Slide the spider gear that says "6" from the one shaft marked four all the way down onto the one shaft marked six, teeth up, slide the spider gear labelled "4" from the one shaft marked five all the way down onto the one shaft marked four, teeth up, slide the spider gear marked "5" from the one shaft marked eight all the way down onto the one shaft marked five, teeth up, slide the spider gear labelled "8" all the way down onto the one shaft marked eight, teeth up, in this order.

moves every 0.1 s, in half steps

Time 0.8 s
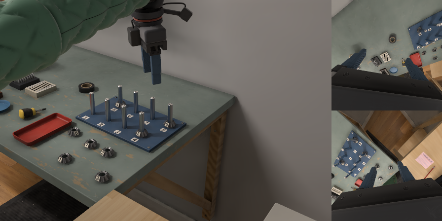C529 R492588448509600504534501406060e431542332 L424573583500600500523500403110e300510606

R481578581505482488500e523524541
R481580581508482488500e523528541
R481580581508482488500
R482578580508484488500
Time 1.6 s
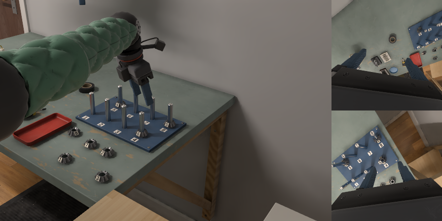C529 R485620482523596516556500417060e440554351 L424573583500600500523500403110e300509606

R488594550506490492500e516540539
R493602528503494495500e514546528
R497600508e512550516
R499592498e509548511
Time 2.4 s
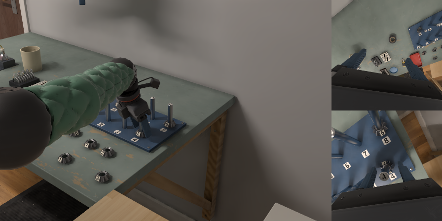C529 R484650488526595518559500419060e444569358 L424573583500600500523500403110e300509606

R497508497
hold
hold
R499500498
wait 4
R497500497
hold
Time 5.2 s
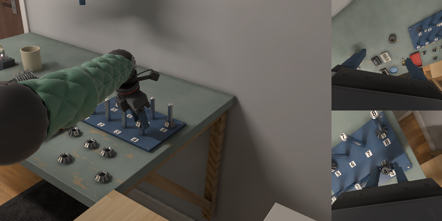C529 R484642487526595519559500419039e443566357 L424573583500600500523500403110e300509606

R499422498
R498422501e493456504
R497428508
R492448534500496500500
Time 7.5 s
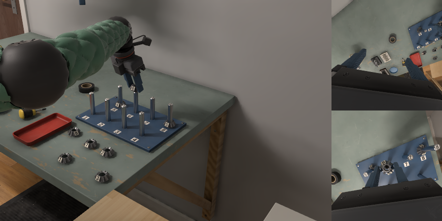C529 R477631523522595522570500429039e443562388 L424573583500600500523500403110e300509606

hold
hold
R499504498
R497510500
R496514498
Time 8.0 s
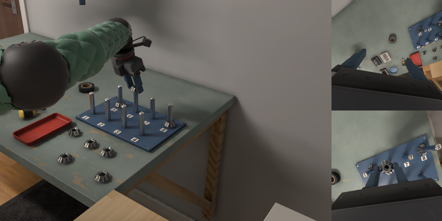C529 R477632523522595522570500429039e443562388 L424573583500600500523500403110e300509606

R497518497
R500532497
R497556497
R497568497
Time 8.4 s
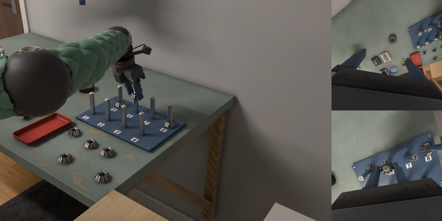C529 R477640524522595522570500429039e444566389 L424573583500600500523500403110e300509606

R497570497
R497560497
R497544497
R497526497e500508506
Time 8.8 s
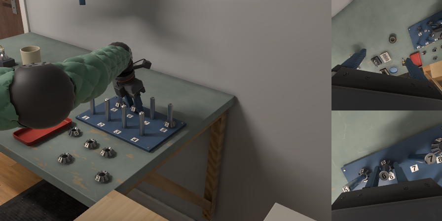C529 R477651524522595522570500429039e445572390 L424573583500600500523500403110e300509606

R497516497
hold
hold
hold
R497500497501500502520
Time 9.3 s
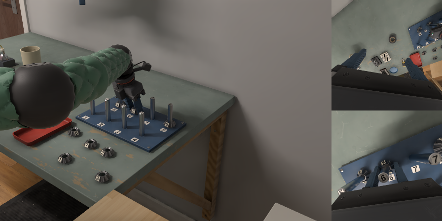C529 R477652524523595522570500429039e445573390 L424573583500600500523500403110e300509606

hold
hold
hold
R500492497
R500478497
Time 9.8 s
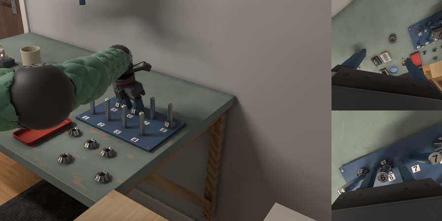C529 R477652523522595522570500429059e445573390 L424573583500600500523500403110e300509606

R499452498
R497424497
R494406500
R491402502
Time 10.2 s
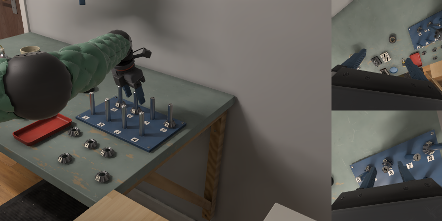C529 R476638523522595522570500429059e444566388 L424573583500600500523500403110e300509606

R475424517500504500500
R451452535500514500500
R436490546499520498500e488474559
R438522544499520498500e489488560
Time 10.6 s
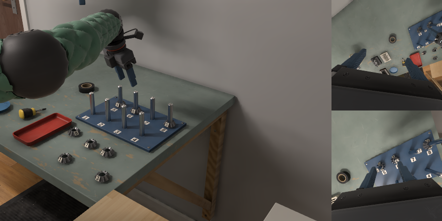C529 R468627530524595520564500423059e442558395 L424573583500600500523500403110e300509606

R456554528500514500500e496514546 L497500497
R477582513e503538527
R493592501
R499580498
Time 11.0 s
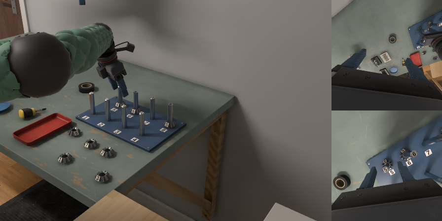C529 R463642534525595518559500419059e442564401 L424573583500600500523500403110e300509605

R499562498 L497500497
R497540497
R497518497
R500506497
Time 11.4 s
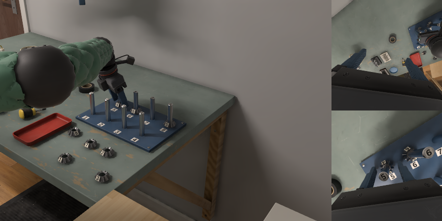C529 R462651534525595518559500420059e443569402 L424573583500600500523500403110e300509606

R499502498
L499500498
hold
R500500497
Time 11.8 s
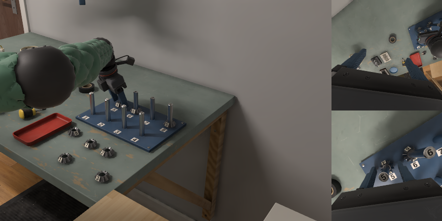C529 R462651534525595519559500420059e443569402 L424573583500600500523500403110e300509606

hold
R499502498
R499506498500502500500
R499508498500502500460
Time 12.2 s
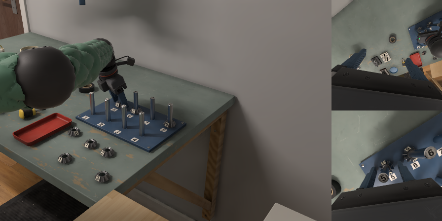C529 R462652534525595518559500419059e442569402 L424573583500600500523500403110e300509606

R499506498500500500460
R497502497502500499460
R499500496502500499460
R499500496500500500500
hold
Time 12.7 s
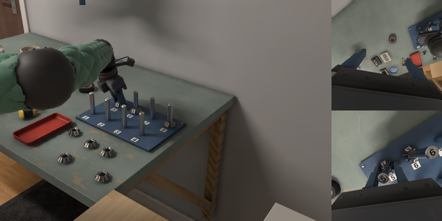C529 R462652534525595519559500419039e443570402 L424573583500600500523500403110e300509606

hold
hold
R497488497
R497472497
R499446496
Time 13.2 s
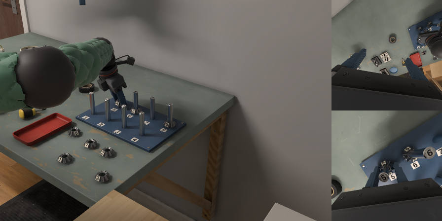C529 R462650534525595519559500419039e442568402 L424573583500600500523500403110e300509606

R499430496
R499420496
R499420496
R501420492
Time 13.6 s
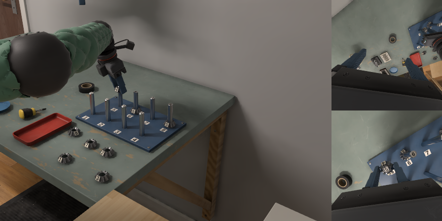C529 R462636534525595519559500419039e442561400 L424573583500600500523500403110e300509606

R505426482
R518450457500496500500e499470463
R530474434500494500500
R540494412500492500500
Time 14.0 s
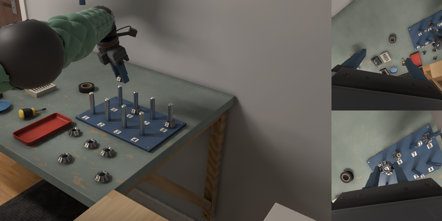C529 R466625526525595519561500421039e442555391 L424573583500600500523500403110e300509605

R543500401498490501500
R546502395498490501500
R545502397500490500500
R543502401500492500500
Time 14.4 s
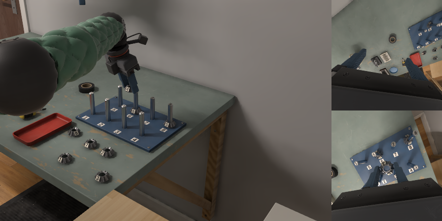C529 R475625506523595521566500425039e443557372 L424573583500600500523500403110e300509606

R541504408500492500500e495504422
R533504423500492500500
R526506439500494500500
R517516459
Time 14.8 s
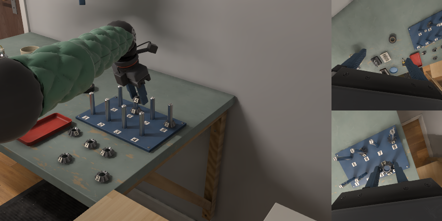C529 R483626491522595522570500429039e442558357 L424573583500600500523500403110e300509606

R509524476
R504524489
R500518494
R499512496
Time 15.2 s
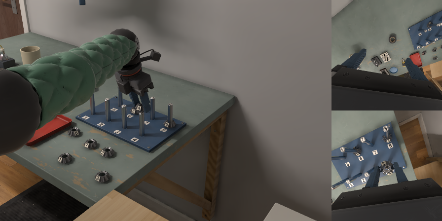C529 R484630488522595522570500429039e442561354 L424573583500600500523500403110e300509606

hold
hold
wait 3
R497500503
hold
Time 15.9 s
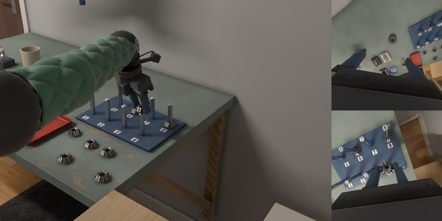C529 R484631488522595522570500429039e442561355 L424573583500600500523500403110e300509606

R497500500
hold
hold
R499504496
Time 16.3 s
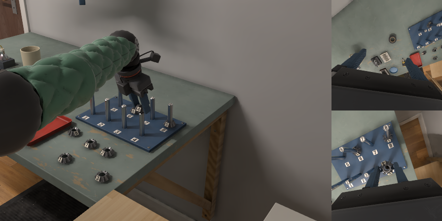C529 R484631488522595522570500429039e442561355 L424573583500600500523500403110e300509606

R499508496
R499512496
R497514497
R497522497
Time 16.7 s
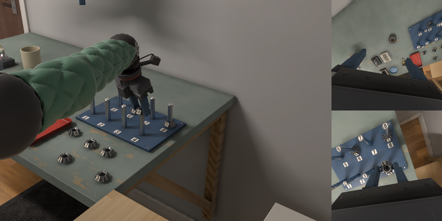C529 R484633488522595522570500429039e442563355 L424573583500600500523500403110e300509606

R497530497
R497546497
R497558497
R497562497
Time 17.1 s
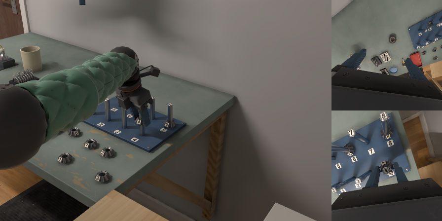C529 R484643488522595522570500429039e443567355 L424573583500600500523500403110e300509606

R497556497e505524512
R497544497
R499530498
R497520497
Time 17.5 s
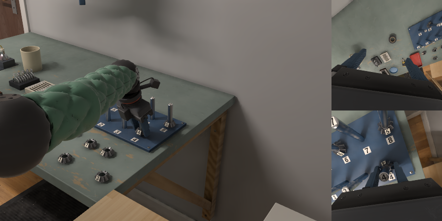C529 R484651488522595522570500429039e444571356 L424573583500600500523500403110e300510606

R497514497
hold
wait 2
R499502498500500500520
hold
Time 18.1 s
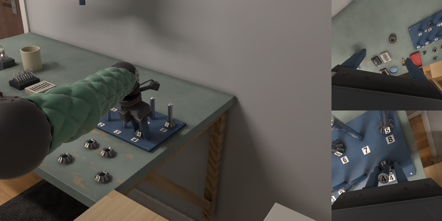C529 R484652488522595522570500429039e444572356 L424573583500600500523500403110e300510606

hold
hold
R497492497
R497480497
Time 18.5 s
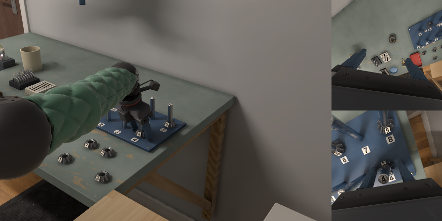C529 R484652488522595522570500429059e444572356 L424573583500600500523500403110e300510606

R499456498
R499428498
R502406499
R504402502e493450501
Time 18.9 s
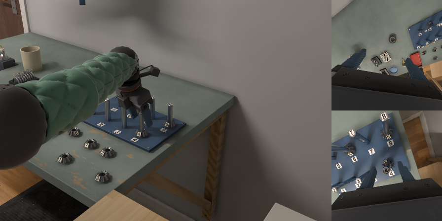C529 R484639488522595522570500429059e443566355 L424573583500600500523500403110e300510606

R522420513500502500500e496458520
R546444531500508500500
R567476545500514500500
R581492556502518499500
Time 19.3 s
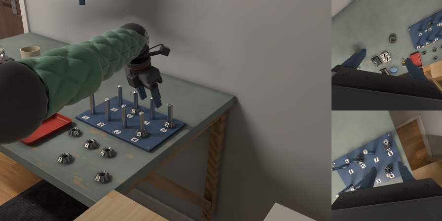C529 R493627494523595521566500425059e443560363 L424573583500600500523500403110e300509606

R576512550502516499500
R558536539502512499500 L497498497
R537564524499508498500
R516584510
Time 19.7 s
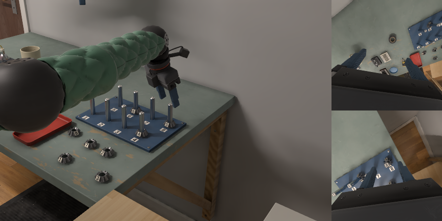C529 R506633502525595518559500420059e444566376 L424573583500600500523500403110e300509606

R503588500 L497500497
R499580496502500499500e504536507
R497554497
R499532498
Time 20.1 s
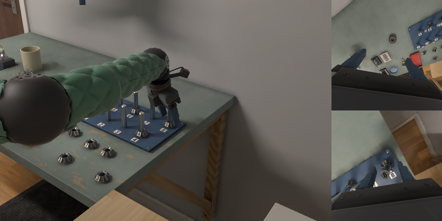C529 R506649503525595518559500419059e445573378 L424573583500600500523500403110e300509606

R499520498
hold
hold
hold
hold
